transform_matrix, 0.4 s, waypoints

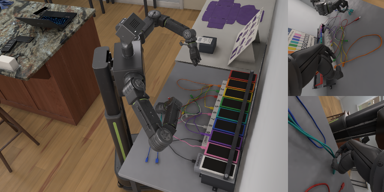R 205 -122 23, 11 41 -91, -96 27 0, 0, tips 15 31 91, 16 43 91, 6 38 53, -8 36 47, -18 35 43. L 473 181 141, 34 -6 -94, 18 98 0, 15, tips 14 -20 91, 14 -59 92, 6 -37 62, -8 -34 56, -17 -33 50. Base. Camera 199 -1282 1370, -5 70 -71, 99 -4 -11
right matrix: -0.249 -0.962 0.114 0.205 -0.872 0.274 0.406 -0.122 -0.421 0.001 -0.907 0.023; gripper: 0.000; thumb: 0.015 0.031 0.091; index: 0.016 0.043 0.091; middle: 0.006 0.038 0.053; ring: -0.008 0.036 0.047; little: -0.018 0.035 0.043
left matrix: -0.923 0.176 0.342 0.473 0.165 0.984 -0.061 0.181 -0.348 0.000 -0.938 0.141; gripper: 0.015; thumb: 0.014 -0.020 0.091; index: 0.014 -0.059 0.092; middle: 0.006 -0.037 0.062; ring: -0.008 -0.034 0.056; little: -0.017 -0.033 0.050
base: 0.000 0.000 0.000

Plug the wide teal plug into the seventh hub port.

right matrix: -0.244 -0.963 0.115 0.199 -0.865 0.269 0.423 -0.131 -0.438 0.003 -0.899 0.004; thumb: 0.015 0.038 0.088; index: 0.017 0.038 0.088
left matrix: -0.923 0.176 0.342 0.473 0.164 0.984 -0.062 0.181 -0.348 -0.001 -0.937 0.141; index: 0.014 -0.059 0.091; ring: -0.008 -0.034 0.055; little: -0.018 -0.033 0.050
base: 0.000 0.000 -0.001
